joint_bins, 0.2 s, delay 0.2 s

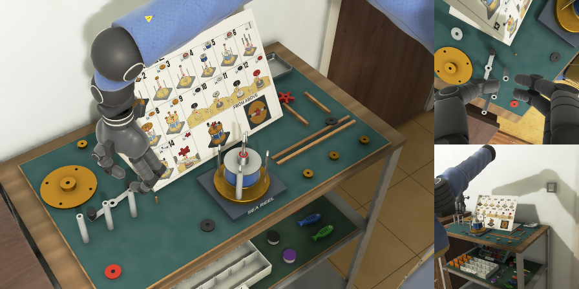R joints 112 1 -112 90 -69 22 -19, 731 186 129, -1 -1 -100, -95 -32 1, 24, tips 0 -24 159, 15 23 160, -15 23 160. Torso joints 674. Base. Camera 54 594 1039, 49 -49 -72, -70 -72 1

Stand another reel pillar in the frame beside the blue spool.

127 128 127 128 129 127 128 40 128 128 128 128 128 128 128 128 128 128 128 128 128
